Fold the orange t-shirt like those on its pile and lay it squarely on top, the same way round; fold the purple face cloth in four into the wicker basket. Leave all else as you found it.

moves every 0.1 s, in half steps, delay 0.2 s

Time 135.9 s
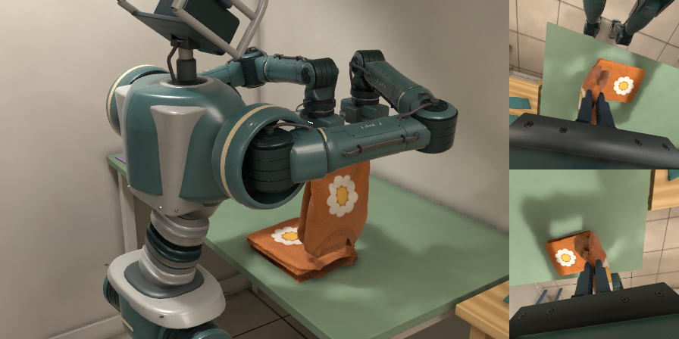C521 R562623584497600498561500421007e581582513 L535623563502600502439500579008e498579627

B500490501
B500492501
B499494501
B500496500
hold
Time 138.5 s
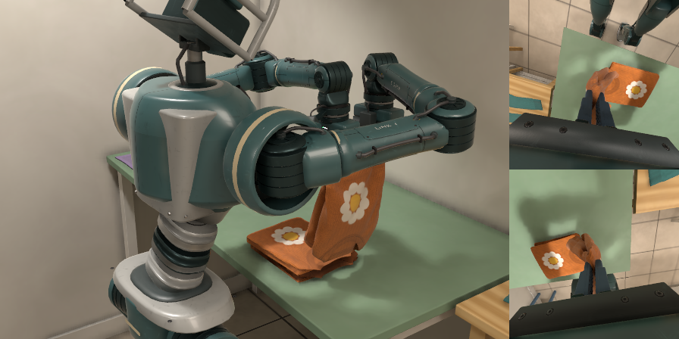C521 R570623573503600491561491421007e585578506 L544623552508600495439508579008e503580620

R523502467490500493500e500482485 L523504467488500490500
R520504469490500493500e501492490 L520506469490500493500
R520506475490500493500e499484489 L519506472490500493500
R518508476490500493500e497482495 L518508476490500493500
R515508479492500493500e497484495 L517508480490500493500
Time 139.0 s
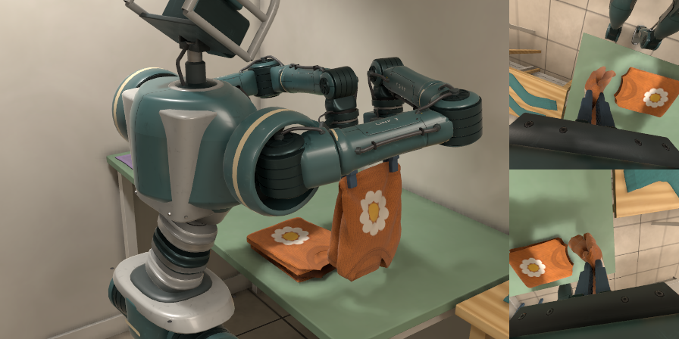C521 R576625564509598482560480423007e585573501 L549625543515598486440520577008e506583616

R514512481492500491500 L514512481492500493500
R514514483490500491500 L512516483492500491500
R513518485490498493500e496490505 L511518485490500491500
R510522486492498493500e494484505 L510520488490500493500
R507522490493500496500e496492505 L507524492493500496500
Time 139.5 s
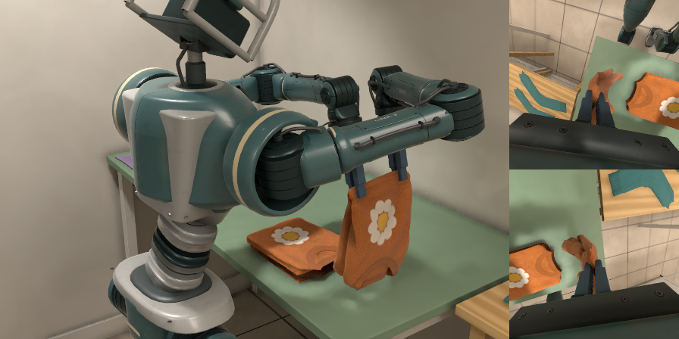C521 R580629560517595474559469426006e584571501 L553629539522595478442531575008e506588616

R504522493495500496500 L504522493497502497500
R500520500 L501518498
R496518507 L494518505498500499500
R490516512 L490516512
R486516517 L486516517
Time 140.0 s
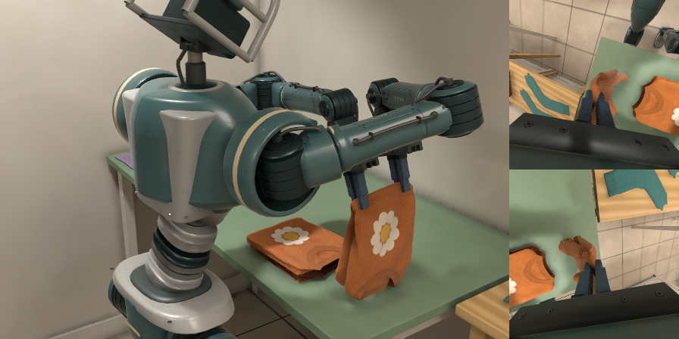C521 R580634559519594471558466427006e584571503 L553634538523594475443534575008e505593617

R483514520 L485516521
R483514522 L483514522
R480514523 L480512525
R480514525 L480514525
R480512525 L480514525
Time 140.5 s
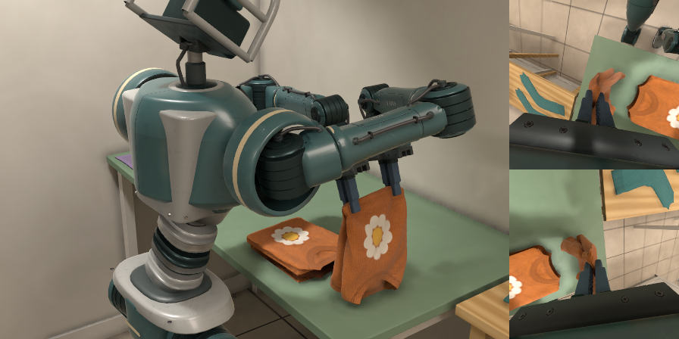C521 R576638565519594471559465427006e583573509 L549638544524594475443534574008e501596623

R480512525 L480514523
R480514523 L482512524
R483514522 L483512522
R483512522 L483512522
R483512522502500501500 L483512522
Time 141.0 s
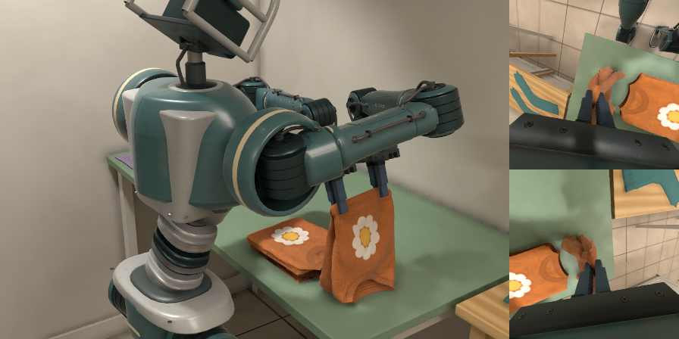C521 R571642571519594471559466427006e580575517 L544642550524594475443534574008e495598629

R482512524 L482512524502500501500e480496519
R482512524 L480512523
R480512523502500501500 L480512523
R480512523 L480512523501500502500
R482510524 L482510524
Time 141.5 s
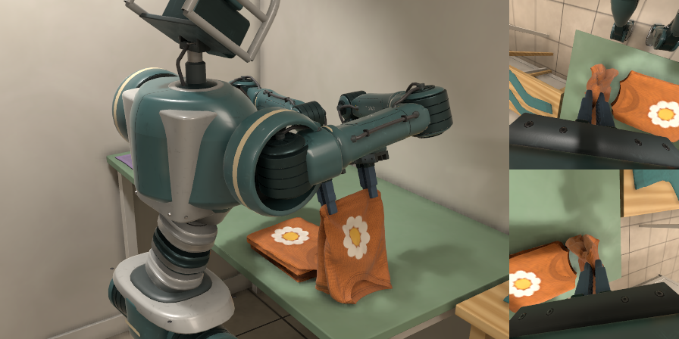C521 R565646578518594472559467426006e577578523 L538646557523594476442533575008e489599635

R480510525501500502500 L482512526
R480510525 L480512525502500501500
R480510525502500501500 L480510525501500502500
R480510525502500501500 L480510525501500502500
R480510525501500502500 L478510525501500502500
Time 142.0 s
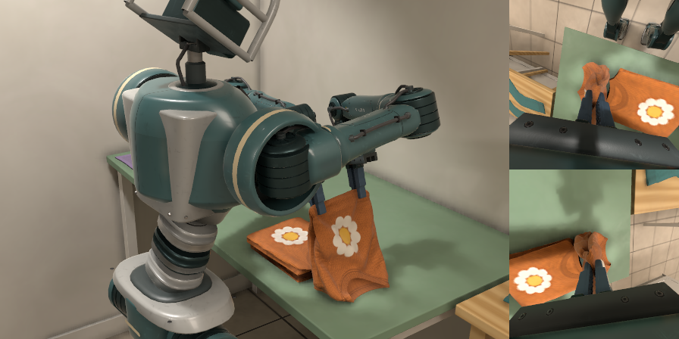C521 R560649585517595473559469425006e573580530 L533649564522595477442531575008e482600640

R480510525501500502500 L480510525504500501500
R480510525504500501500 L480508525
R487506515 L486504517
R496502505 L496502505499500502500
hold
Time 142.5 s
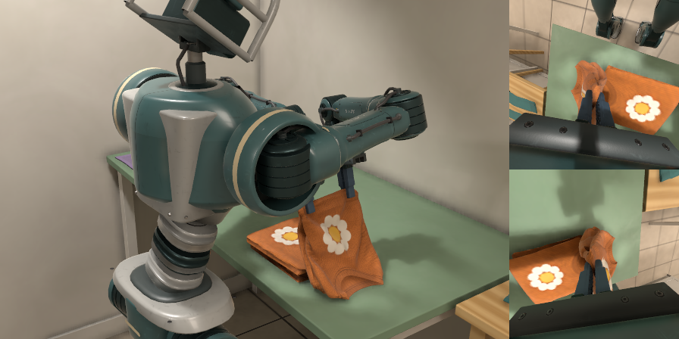C521 R555651591516596475559471425006e570583535 L528651570521595479442530576008e475601644

hold
hold
hold
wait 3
B500505500
B500512500
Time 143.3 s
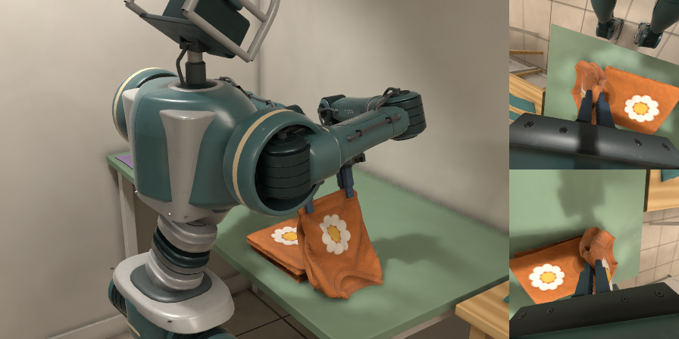C521 R556651591515596475559471425006e570583535 L529651570520596479441529576008e475601643

B500520500
B500526500
B500530500
B500530500
B500527500
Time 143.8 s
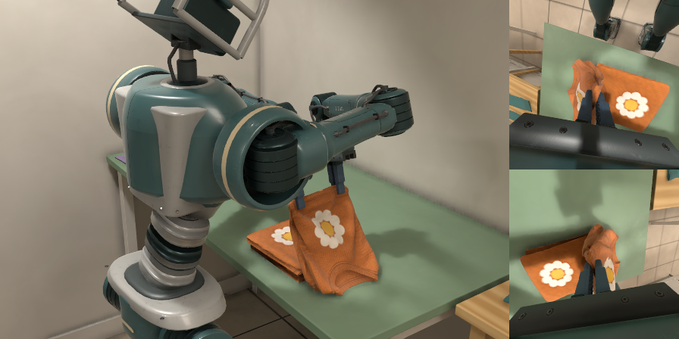C521 R549651600515596475559471425007e563583544 L522651579520596479441529576008e468601652

B500523500
B500516500
B500507500
hold
hold
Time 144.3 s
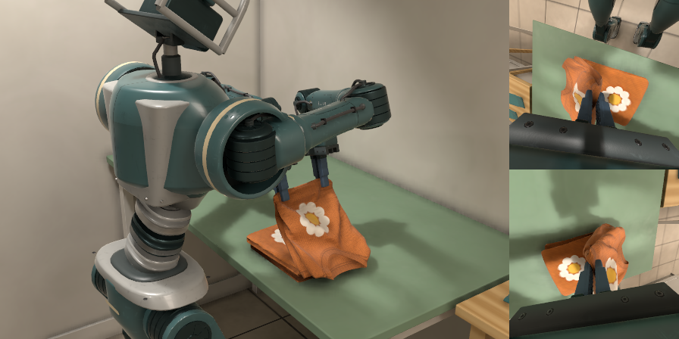C521 R542651608516596475559471425006e556583552 L515651588520596479441529576008e461601661

hold
hold
hold
hold
hold
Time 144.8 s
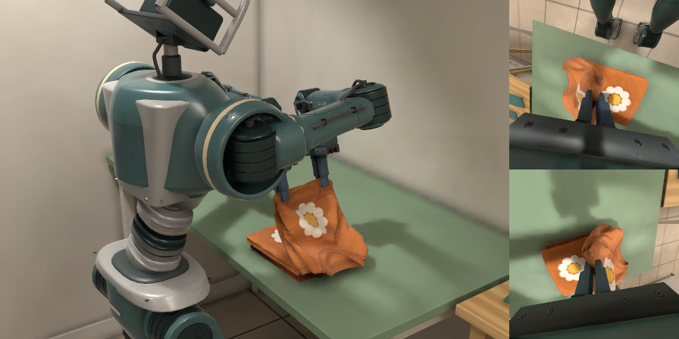C521 R542651608515596475559471425006e556583552 L515651587520596479441529576008e462601660

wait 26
R496514505 L496514505
R493528510 L493528508502500501500
R490534512501500502500 L490534512
R490530512 L490532512502500501500
R488530511 L490530514
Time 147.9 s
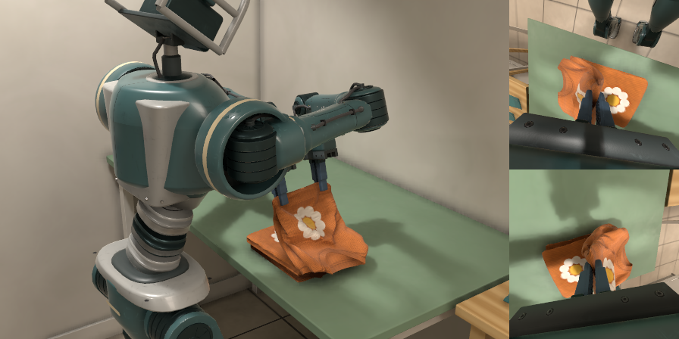C521 R541656610514596476559472425006e555586554 L514657589520596480441528576008e460603661

R488530513502500501500 L488530513501500502500
R489530515504500501500 L488530513501500502500
R489530515503500503500 L490528514504500501500
R487528515 L489528515
R487526515501500502500 L486528517502500501500
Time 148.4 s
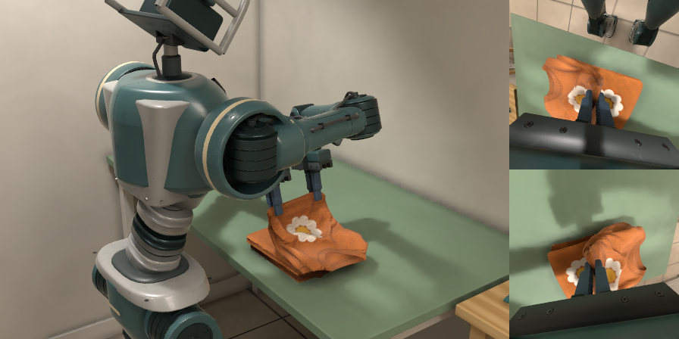C521 R538665614513597477560474424006e552591557 L511665593518597482441526577008e456607662

R486526517504500501500 L486528519503498503500
R486526519504500501500 L486526517
R486526519503500503500 L486526517503500503500
R484526518503500503500 L484524518
R484522518504500501500 L484522518503500503500
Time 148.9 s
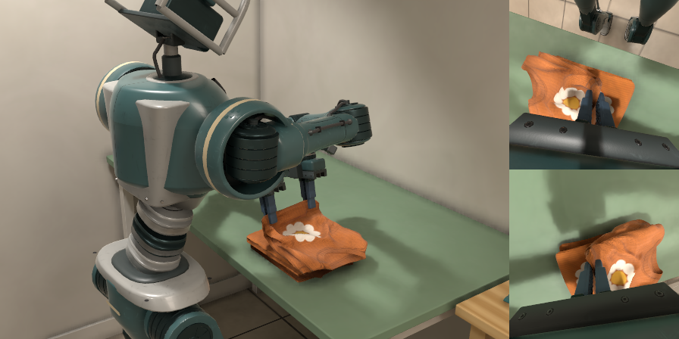C521 R534672619511597480560477423007e548596560 L507672598516597484440522577008e451610663

R486518519504500501500 L484520518
R486518517 L488518519502500501500e484496505
R486518517501500502500 L488516517502500501500
R486516517503500503500 L486514517504500501500
R486514517 L487514515503500503500
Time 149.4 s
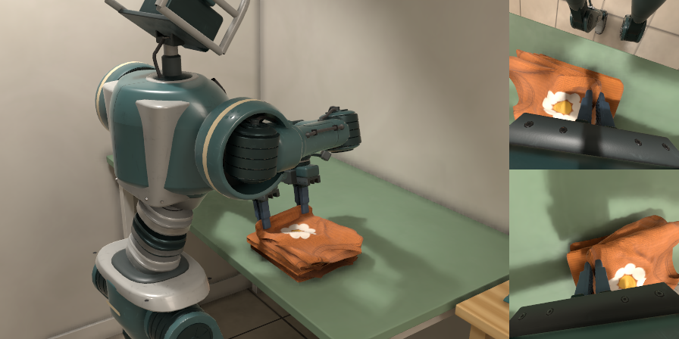C521 R530677623510598482561480423007e543600564 L504677602515598486440520577008e446610665

R486512517 L487512515
R489512515504500501500 L486512517501500502500
R487512515 L486512517
R489510515501500502500 L490510514502500501500
R493506510 L493506508
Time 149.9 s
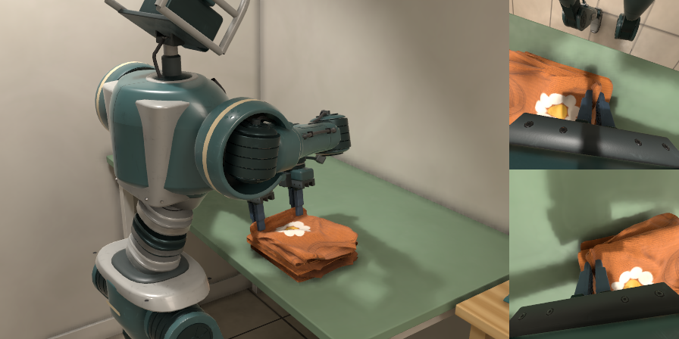C521 R527680627509598484561482422007e538603566 L500680607514598488440518578009e441610665

hold
hold
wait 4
R497500503 L497500503
R497496503 L496496505
R496494505500498500500 L496494505499500502500
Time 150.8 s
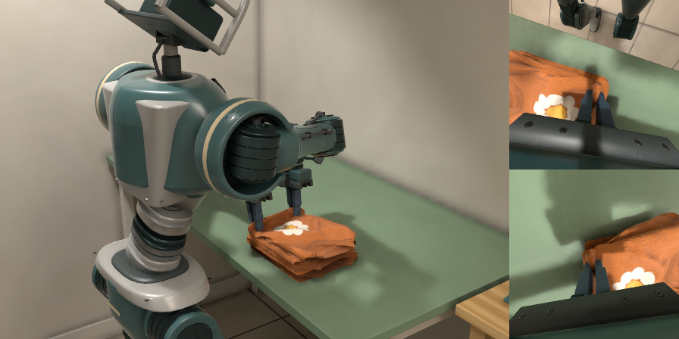C521 R526680628508598484561482423007e536604567 L499680607514598488440518578009e440610666

R497494503 L499494504
L499496502
hold
hold
R496498505502502501529 L499498504500498500527
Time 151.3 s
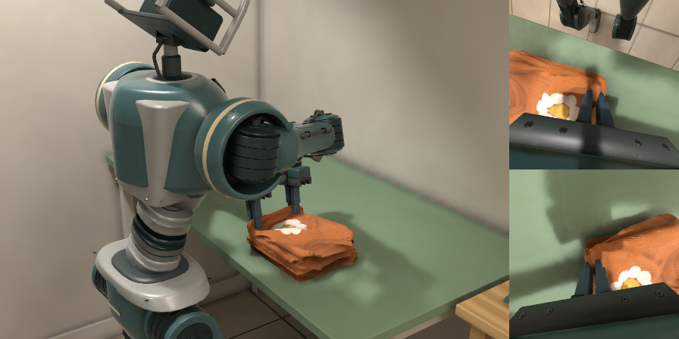C521 R526679629509598484561482423007e536603568 L499679608513598488440518578008e439609666

R495496509503502503500 L496496507501498502500
R495496511503500503500 L493496510505500504500
R493496508505500504500 L493496510505500504500
R491496510505500506500 L493496510505500504500
R492496512506500506500 L490496512507500504500
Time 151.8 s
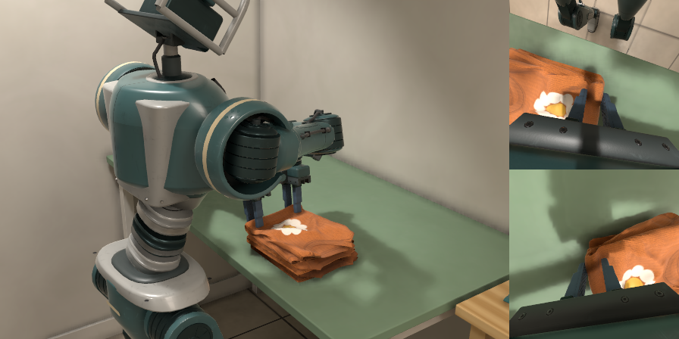C521 R524678631506599486561485422036e536603568 L498678610511599490439515578035e439608666

R489496515507500504500 L490498514507500504500
R490496514507502504500 L490496514506500506500
R490496512507500504500 L490496512506500506500
R493496508505500504500 L493496508505500504500
R494492506503500503500 L496492507503500503500
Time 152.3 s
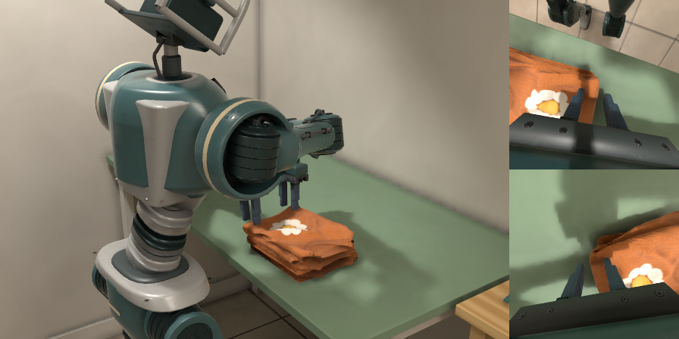C521 R522677634502600492561492421036e536603568 L495677613507600496438508578035e439607667

R496490505503500503500 L496490505503500503500
R497486503503500503500 L497486503
R498482501 L498482501504500501500
R499478502501500502500 L499476504
R499474504501500502500 L499472504501500502500
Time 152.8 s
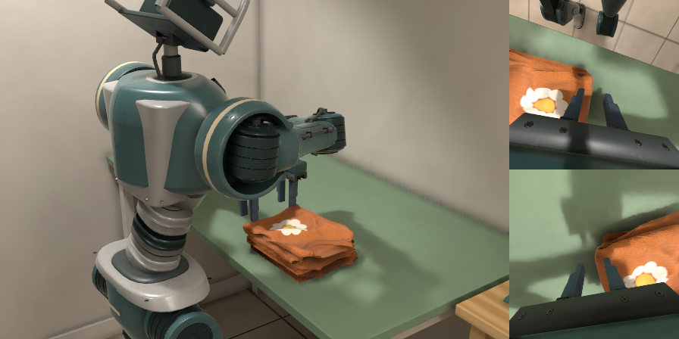C521 R521674636499600495561497421036e537601567 L494674615505600500438503578035e439605667

R499468502502500501500 L498470501501500502500e503480503
R498466501502500501500 L499466502e503476503
R498462501 L499462502501500502500
R499460502 L499460502
R500458500 L498458501502500501500
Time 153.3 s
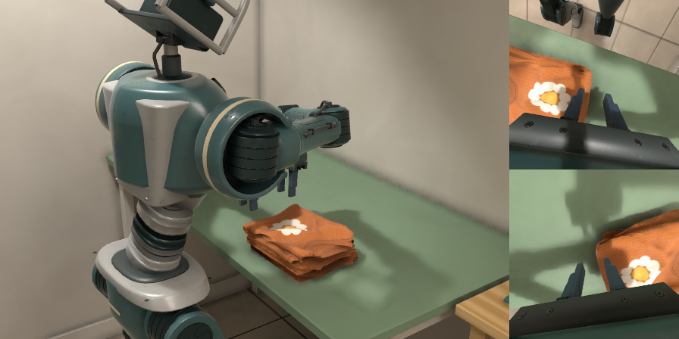C521 R520666636498600497561499421036e540596567 L493666615504600501438501579035e440600668

R500458500502500501500 L500460500
R500474500 L500476500
L500492500
hold
hold
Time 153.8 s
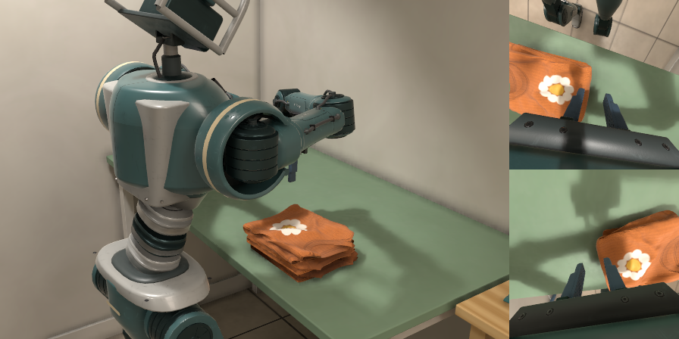C521 R520657636498600498561500421036e541592566 L493657615503600502438500579035e440596668

R504502468500510500540 L498498512499492502511
R505502435500518500540 L497498524501484502500
R509502423501520498540 L498498529502482501500
R508504427501520498535 L498498529502482501500
R507506431500520500500 L497498530501480502500
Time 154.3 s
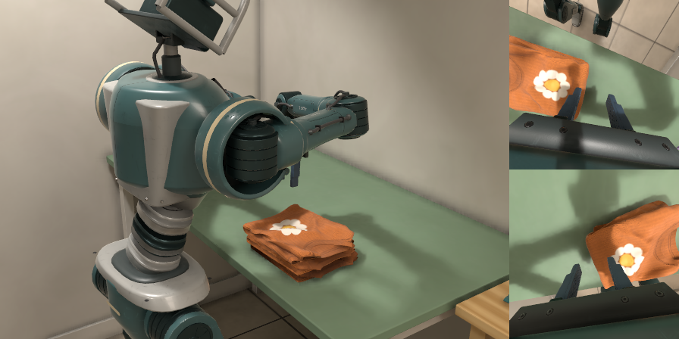C521 R521657623499600499551500414062e551590558 L493656620502600503430499571046e437595669

R506506433500518500500 L497498530501480502500
R505508437499516498500 L498498529500482500500
R504508440498516499500 L498498529502482501500
R504508445500516500500 L495498530502482501500
R505510449500516500500 L498498529502482501500
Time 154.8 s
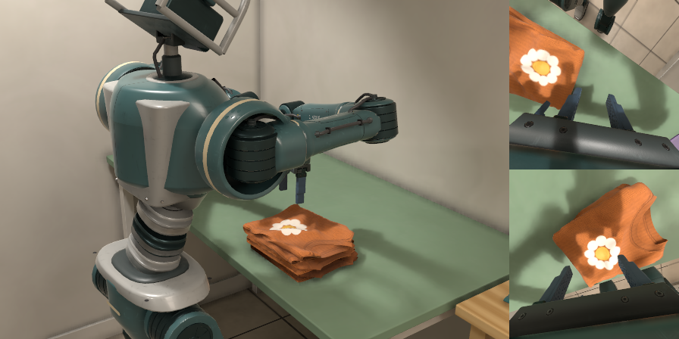C521 R522659607499600499538500407084e561589546 L492656628500600504419498559046e431595669

R504512453500514500500 L497498530502482501500
R505512458500512500500 L497498530501482502500
R503512461498512499500 L495498530501482502500
R502512465498512499500 L496498528502482501500e483490501
R501514469500510500500 L496498528502480501500
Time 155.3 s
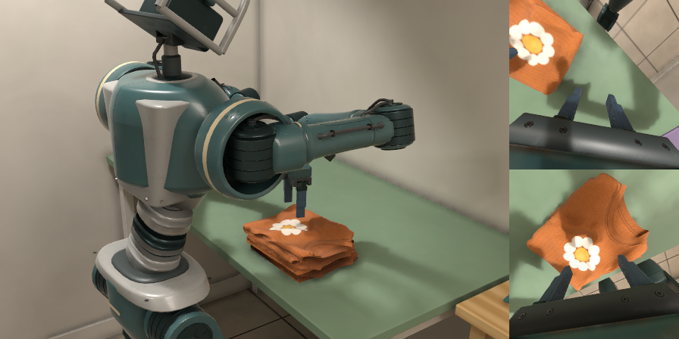C521 R523662595499600500525500403084e567589537 L491655636498600505410496544046e426594670

R501516471500510500500 L496500528502480501500
R502520473500510500500 L497500530502482501500
R503522476500510500500 L497498530502482501500
R501524477500508500500 L498498529502482501500
R500526479500506500500 L496498528504482501500
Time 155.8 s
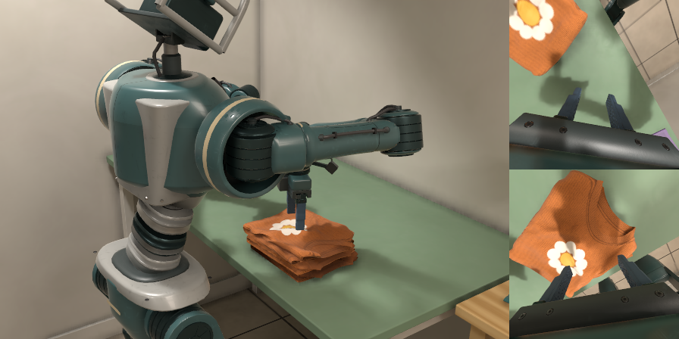C521 R524667587500600500515500401084e569591531 L490655644497600506404495527046e423593669

R500528485500506500500 L496498528504482501500
R502528488498506499500 L498498529502482501500
R502516494 L499498518
R501504498
hold
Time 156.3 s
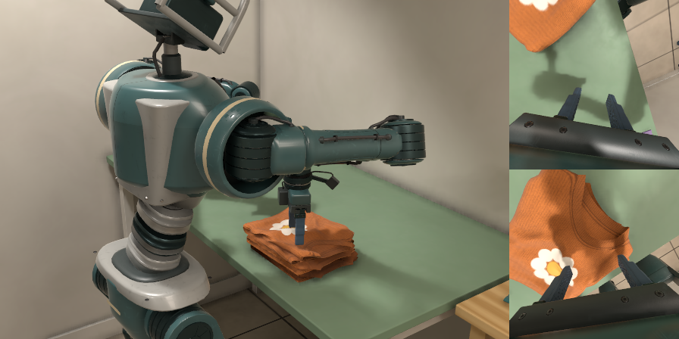C521 R524674583500600499510499401084e570595529 L489654651495600507401494512046e420593669

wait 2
R500504500
R500510500
R500512500
R500512500
R500512500
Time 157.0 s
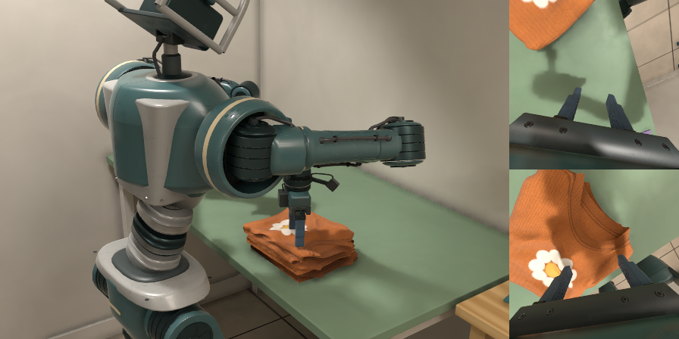C521 R524675583500600499510499401084e570596529 L489654651495600507401494513046e420593669

R500512500e499502504
R498510499e498498506
R498510501 L500500500
R499510502
R500510500
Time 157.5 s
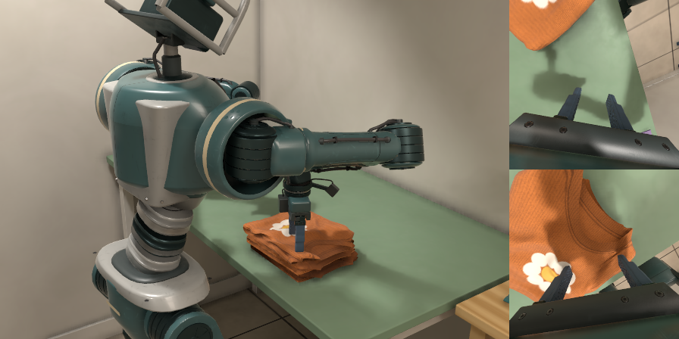C521 R524678583500600499510499401084e569597530 L489654651495600507401494513046e420593669

R500508500
R500508500
R500508500
R501508498
R501508498
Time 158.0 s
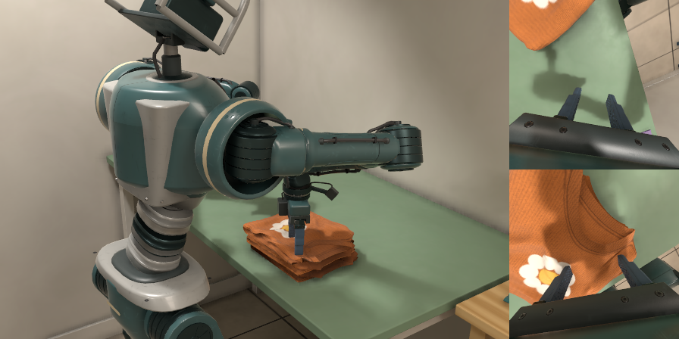C521 R524680583500600499510499401084e569598531 L489654651495600507401494513046e420593669

R500508500
R500508500
R500508500
R500500500
hold
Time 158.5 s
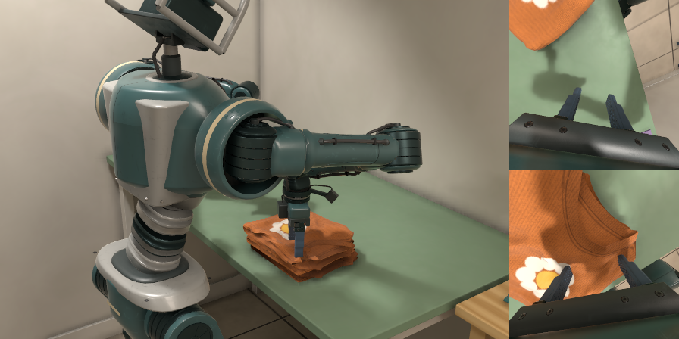C521 R524682583500600499510499401084e569599531 L489654651495600507401494513046e420593669

hold
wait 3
R501500498
R501490498
R502476501
R502456501
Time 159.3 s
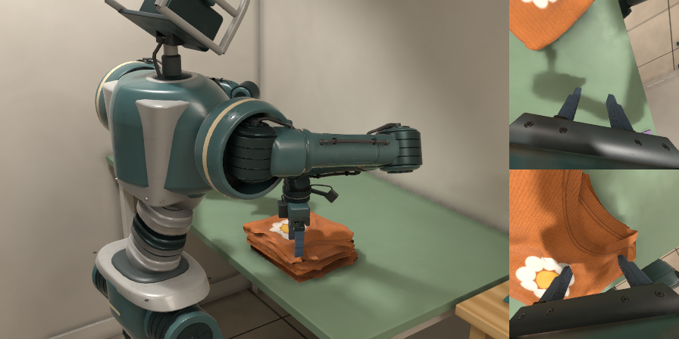C521 R524681583500600499510499401084e569599530 L489654651495600507401494513046e420593669

R500440500
R500434500
R500432500
R500432500
R500438500
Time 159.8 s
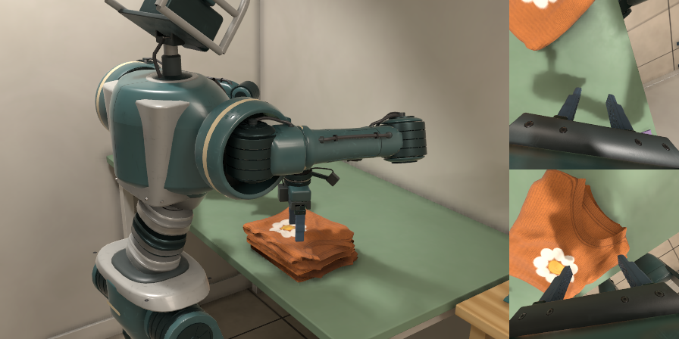C521 R524665583500600500510500401084e570590528 L489654651495600507401494513046e420593669

R500464500
R502488501
hold
hold
R497502516504486501463e495496511 L500502513502496501500
